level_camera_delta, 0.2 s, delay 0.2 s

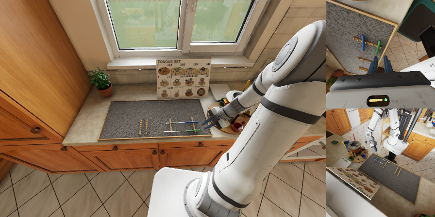R 245 584 380, -49 87 4, 35 24 -91, 17. Base. Camera 687, 0 75 66, 100 0 0

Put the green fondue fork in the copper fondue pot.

R444518510478522518500 B500500500
